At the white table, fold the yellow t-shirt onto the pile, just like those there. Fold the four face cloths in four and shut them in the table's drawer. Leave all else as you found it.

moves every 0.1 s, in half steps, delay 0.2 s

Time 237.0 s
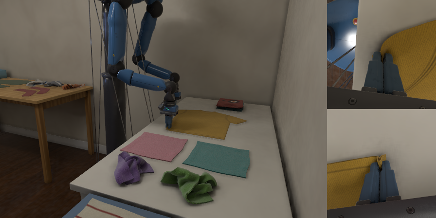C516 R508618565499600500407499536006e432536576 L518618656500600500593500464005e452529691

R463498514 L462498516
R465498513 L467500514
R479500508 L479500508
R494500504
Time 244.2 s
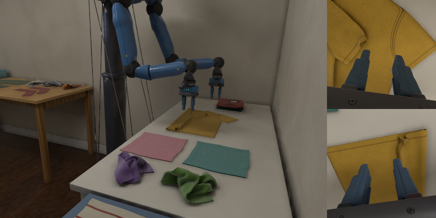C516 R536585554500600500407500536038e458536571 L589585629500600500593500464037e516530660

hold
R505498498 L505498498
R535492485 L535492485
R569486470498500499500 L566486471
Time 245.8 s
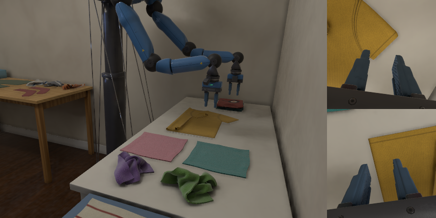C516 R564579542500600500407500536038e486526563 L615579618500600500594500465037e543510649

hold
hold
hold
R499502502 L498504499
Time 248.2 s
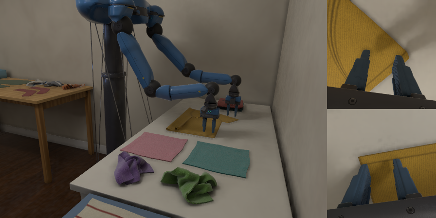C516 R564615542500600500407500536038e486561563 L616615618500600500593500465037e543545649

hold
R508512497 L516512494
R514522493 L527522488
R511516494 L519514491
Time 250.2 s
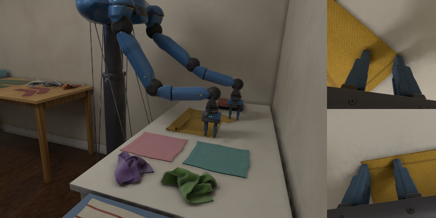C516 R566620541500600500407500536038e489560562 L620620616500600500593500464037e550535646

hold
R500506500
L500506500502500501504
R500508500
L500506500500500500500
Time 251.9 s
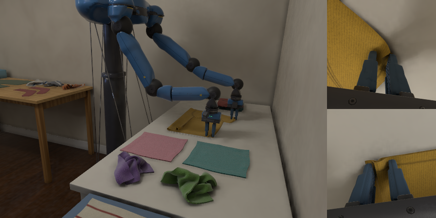C516 R566620541500600499407500536021e489560562 L620620616501600500593499464018e550535646

R500508500500500500494 L500508500502500501494
hold
R500508500500500500493 L499506502500500500494
R500508500500500500504
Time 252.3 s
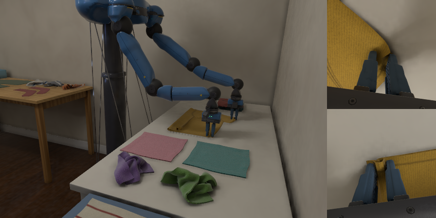C516 R566620541500600500407500536018e489560562 L620620616501600501593500464017e551535645

hold
hold
R500506500500500500494 L498506499501500503494
R500508500500500500494 L500506500501500503494
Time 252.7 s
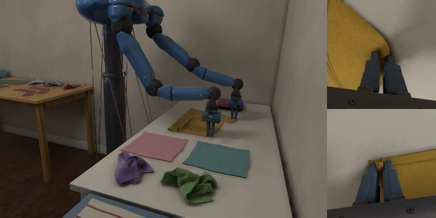C516 R566620541500600500407500536012e489560562 L620620616501600500593499464012e550536646

R500508500500500500494 L499506502500500500494
hold
R500508500500500500495
hold
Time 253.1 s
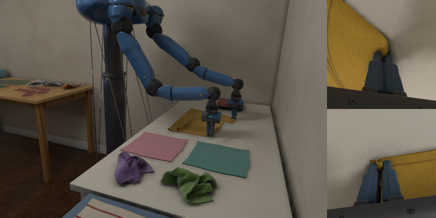C516 R566620541500600500407500536005e489560562 L620620616501600500593499464005e550536646

L497508501
hold
R498506499502500501490
hold
R500508500
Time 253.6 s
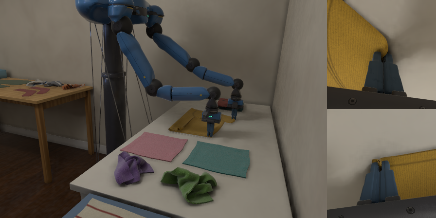C516 R566620541500600500407501536004e489560562 L620620616501600500593499464005e550536646

hold
hold
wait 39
R497500501498500495500 L497490501499500497500
R497492501496498489500 L495474502497500492500
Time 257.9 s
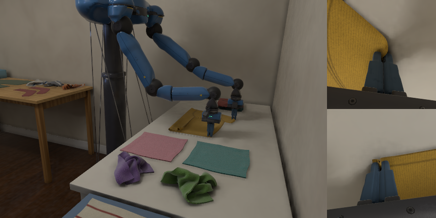C516 R566620541500600500407500536004e489560562 L620620616501600500593499464005e550536646

R497486501494498489500 L494462504496502489500
R495484502493500486500 L487456505495502487500
R492486503494500484500 L481454509494500484500
R490488502494500484500 L471456511494500484500
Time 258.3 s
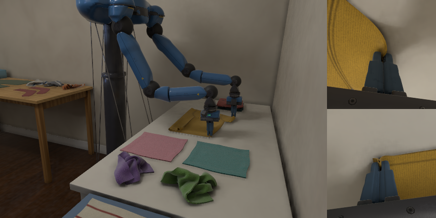C516 R565618542509600496407510535004e483563564 L618613617508600497593491464005e540548650

R490490502494500484500 L467458514494500484500
R489492504494500484500 L462462516494500484500
R486492507493500486500 L457464517493500486500
R486492507493500486500 L450468519493500486500
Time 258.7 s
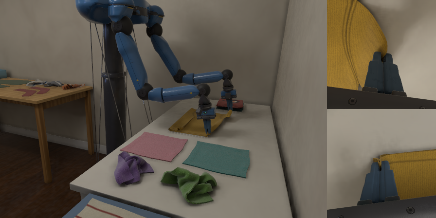C516 R563616542521597492409523534004e474567566 L611604620521597492591478464005e527559656

R483492508494500484500 L447472520494500484500
R481494507494500484500 L444476521496500485500
R481494507494500484500 L441480523495500487500
R481496507493500486500 L438488524495500487500
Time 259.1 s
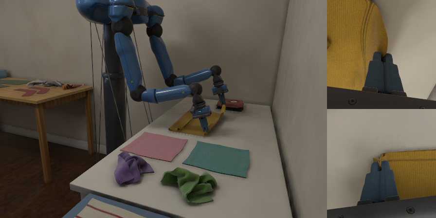C516 R560614544531594488412533533004e466569569 L601598623531594488588467466005e515565660

R481496507495500487500 L438492524495500487500
R481498507496500485500 L439496522493500486500
R479500508494500484500 L438502524493500486500
R481500509493500486500 L438506524495500487500
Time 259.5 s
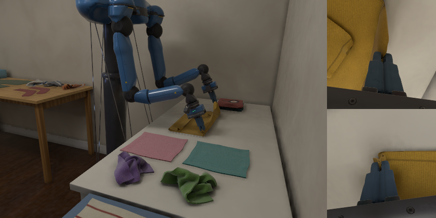C516 R556613545542589484417545532004e453571572 L586595629542589484583455467005e493571670

R481500507495500487500 L439510522495500487500
R481502507495500487500 L443516522495500487500
R484504506493500486500 L446522521495500487500
R486504507493500486500 L451524519495500487500
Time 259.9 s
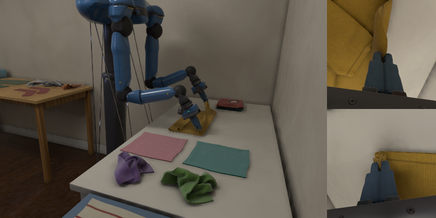C516 R551613547551583480422555529004e443572574 L573597634551584480578445469004e474571679

R487504505495500487500 L455528517495500487500
R487506505495500487500 L460532515493500486500
R489506504496500485500 L465534515493500486500
R492506503496500485500 L473538512495500487500
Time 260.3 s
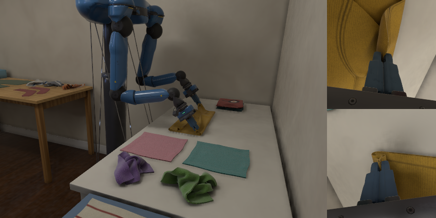C516 R548615548560577477428564527004e434571576 L562603638560577477572436472004e457567688

R492508503495500487500 L478540510495500487500
R495508502493500486500 L484540506495500487500
R497506501495500487500 L489538504495500487500
R497506501497500492500 L495526502
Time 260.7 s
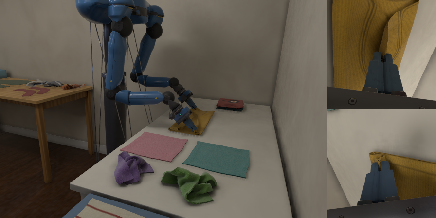C516 R547616549568569474436573524004e428570576 L557612640567569474565428475004e448563694

R500502500
hold
hold
hold
hold
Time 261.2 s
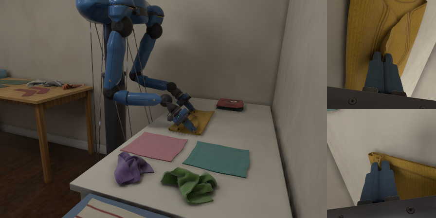C516 R546617549570566473438575523004e426570576 L557615641570567473562426476004e447562695

L500498500
hold
L499498502
hold
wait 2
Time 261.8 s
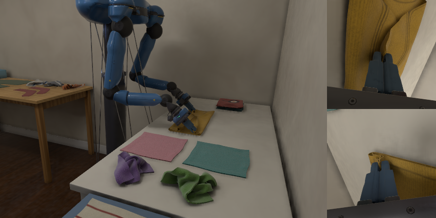C516 R546617549570566473438575523004e426570576 L556615641570567473562426476004e447562695

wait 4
R500496500500500500510 L501494498498500499509
R500492500500502500520 L501490498498500499519
R498490499502502505500 L500490500501500503500
R498492499504500511500 L500494500503500508500
R500496500 L501496498
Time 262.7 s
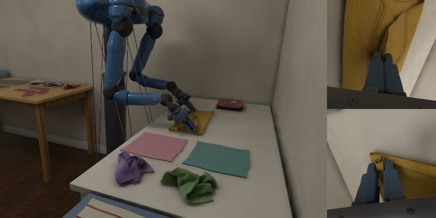C516 R546615549569567473437574524024e427570576 L556614641569567473563426476017e447562695

R499500502503500503500 L500498500502500505500
R492502503504500511500 L492502503506500511500
R486502507507500519500 L484502506509500519500
R483502508509500524500 L481502507509500524500
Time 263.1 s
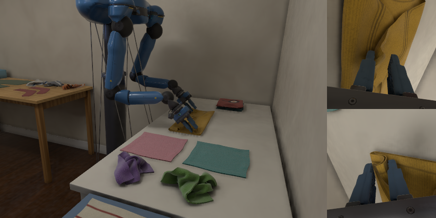C516 R545615549564572475433569526024e429570576 L556613641565572475567431474023e448563694

R481502507511500525500 L481502507509500524500
R481502507511500525500 L481502507509500524500
R481502507509500524500 L481502507509500524500
R481502507509500524500 L481502507511500525500
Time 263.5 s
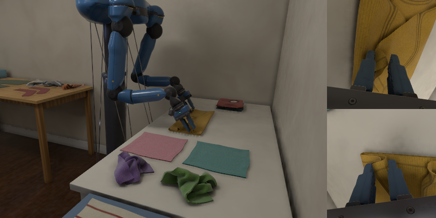C516 R542616551552583480423556530024e432571576 L552614642552583480577444470023e451564692

R481502509511500525503 L481502509511500525503
R481500507511500525500 L481502507509500524500
R480500506509500524505 L481500507509500524504
R478492510507500519500 L478490510509500519500
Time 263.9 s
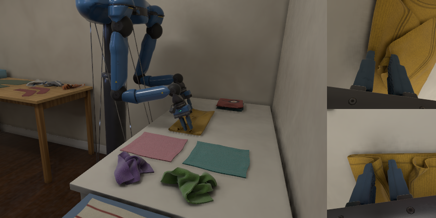C516 R537616552533593487413536534024e440572575 L547614644534593487587464466023e457567688

R475482511504500515506 L475482511507500514506
R473476510505500513500 L473478512505500513500
R475474511504500511509 L476476509504500511504
R484468506 L489472504
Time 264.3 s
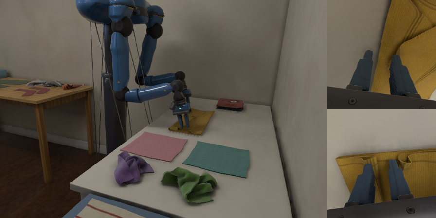C516 R532613554521597491409523535030e442572574 L542611646522597492591477465029e459568687

R492460503499500497504 L503466499499500497504
R495456502498500495500 L508462497496500494500
R495458502498500495500 L508464497498500495500
R497474501 L505478498
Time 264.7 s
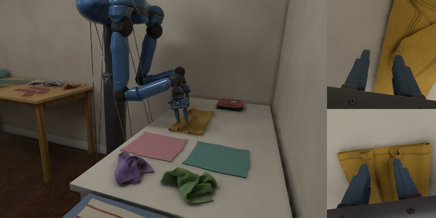C516 R529604555521597491409523535038e442572574 L541604646522597491591476465037e460568686

hold
R500498500 L500500500
hold
hold
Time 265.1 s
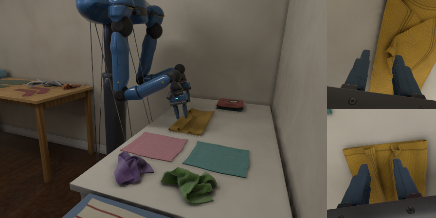C516 R529601556523597491410525535038e442572574 L542601646523597491590475465037e461568686

R500494500e500492500 L498492499e497492501
R500480500e500480500 L500478500e497478501
R500466500e500466500 L500466500e497464501
R500454500e502460501 L500456500e500458500
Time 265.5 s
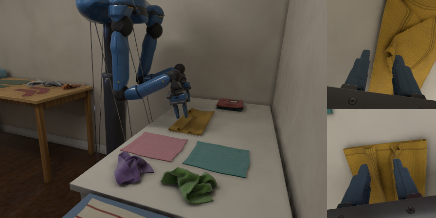C516 R529599556523597491410525535038e442570574 L542599646523597491590475465037e461566686

R500446500e504458500 L500448500e503458499
R500450500e503458499 L500448500e503460499
R500458500e500460500 L500456500e500458500
R500460500e500460500 L500462500e497460501
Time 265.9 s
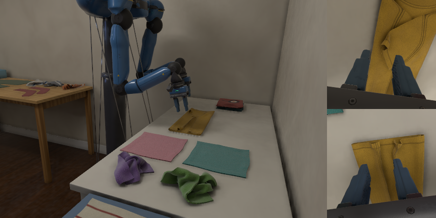C516 R529588556523597491410525535038e442560574 L542588646523597491590475465037e461557686

R500462500e500460500 L500462500e497460501
R500460500e500460500 L500458500e498460499
R500458500e500460500 L500458500e498460499
R500458500e500460500 L500458500e497460501
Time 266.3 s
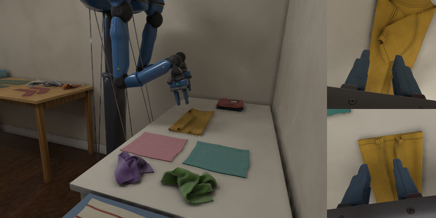C516 R529580556523597491410525535038e442554574 L542580646523597491590475465037e461550686

R500460500e498460499 L500460500e497458501
R500464500e497458501 L500464500e497458503
R500474500e493460501 L500474500e494458504
R497488501
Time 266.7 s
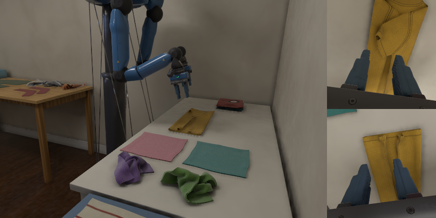C516 R529570556523597491410525535038e442542574 L542570646523597491590475465037e461539686

hold
hold
R503498499
L500498500
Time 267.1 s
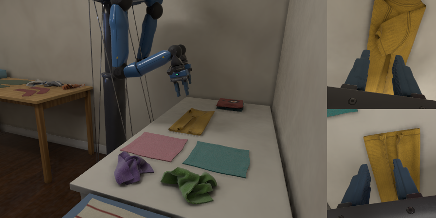C516 R528569556523597491410524535038e441539574 L542569646523597491590475465037e461536686

hold
B499498504
B498495512
B496491522
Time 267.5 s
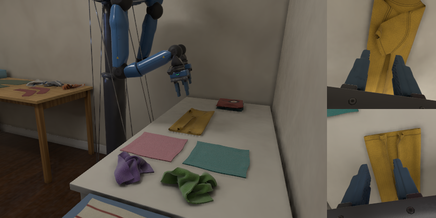C516 R529569556523597491409524535038e442539574 L542569646523597491591475465037e460536686

B494487531
B492483540
B491479548
B490476556
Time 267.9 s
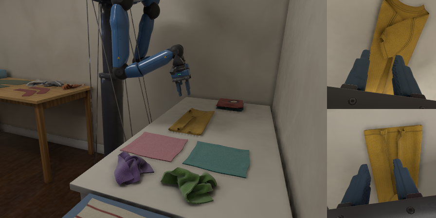C516 R531569560523597493407524526038e443539570 L536569651524597494593475474037e451536683

B489473563
B488471568
B487469572
B487468575
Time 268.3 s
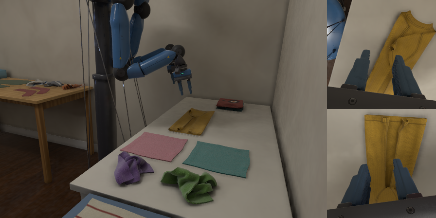C516 R535569568524597498403525508038e446539561 L522569658525597498597475492037e433536673

B487467578
B487466579
B487467578
B487468575
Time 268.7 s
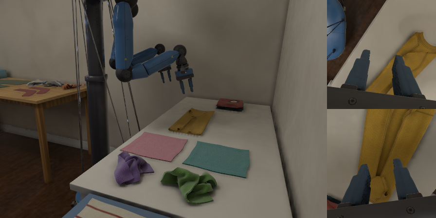C516 R537568579524597504404525485038e453539551 L503568664524597504596475515037e413536657

B488469572
B488470569
B489473564
B490476557
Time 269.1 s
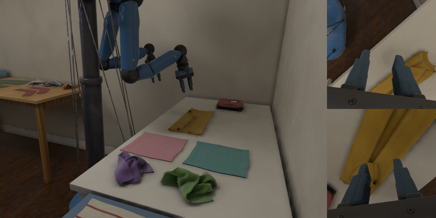C516 R537568588523597508409525466038e459539545 L487568664523597509591475534037e401536642

B491479549
B493483541
B494487533
B496491523
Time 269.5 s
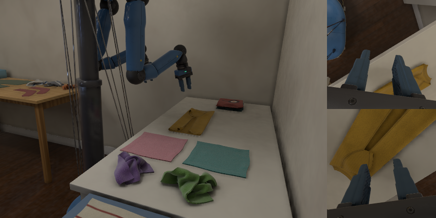C516 R536568596521597513417525450038e468539539 L472568662521597513583475550037e391536622

B497495513
hold
hold
hold
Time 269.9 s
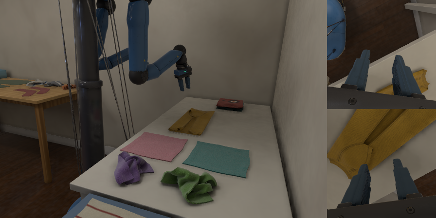C516 R535569598521597514420525446038e470539538 L468568661520597514580475554037e389536618

hold
hold
hold
B499499499
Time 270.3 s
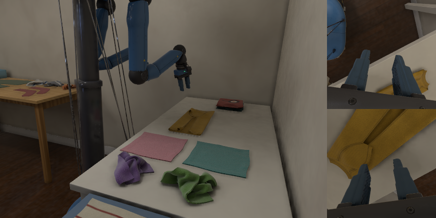C516 R535569599521597513420525446038e470539538 L468569662520597514581475554037e389536618

B493494492
B483487481
B474481471
B470479467
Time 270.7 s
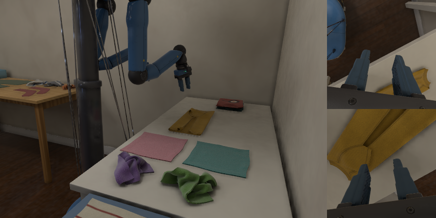C516 R535569593521597512418524448038e467539533 L470569658521597513582476552037e389536615

B472479469
B479484476
B489492487
hold
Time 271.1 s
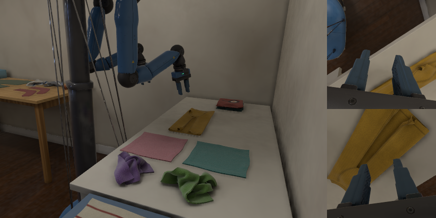C516 R530568565522597512414525456038e458539515 L471568636522597512586475544037e388536604

hold
hold
hold
hold
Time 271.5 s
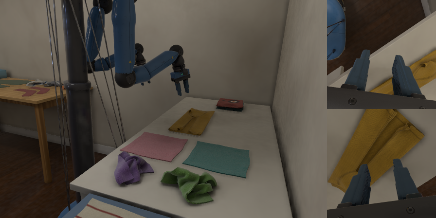C516 R530569568522597510413524456038e458539515 L472569639522597511587476544037e388536604

hold
hold
hold
hold
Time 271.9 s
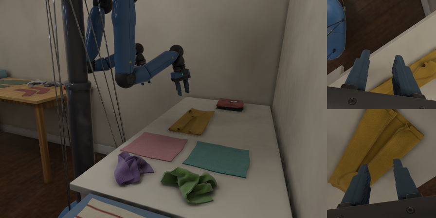C516 R530568565522597511413525457038e458539514 L472568636522597512587475543037e388536604

hold
R500506500 L500504500
R498518495e500518500 L500518496e500518500
R498534495e500536500 L498534495e500536500
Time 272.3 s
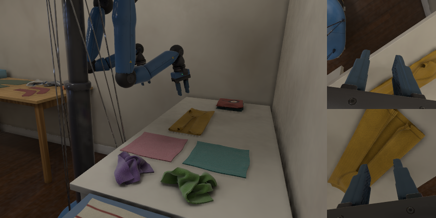C516 R530569567522597511413524456038e458539514 L472569638522597511587475543037e388536604

R500544500e500544500 L498544499e498542499
R501548503e498540499 L501548503e498540499
R501544503e498540499 L501544503e500540500
R500534500e502540501 L502534501e502540501
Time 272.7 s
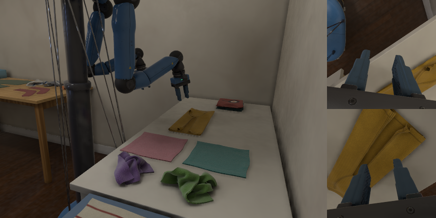C516 R530577566522597511413525456038e457546514 L472577637522597511587475543037e387542603

R500520500e503534503 L500520500e504536502
hold
hold
hold
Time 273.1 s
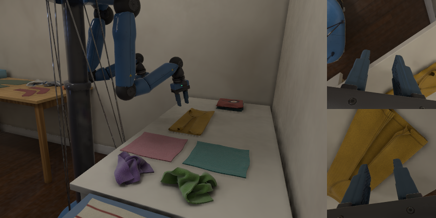C516 R530584566522597511413525456038e458555514 L472583637522597511587475543037e388551604

R498500499
hold
R506506496497494501500 L512504484497494501500
R518516489494482504500 L535514452493482501500
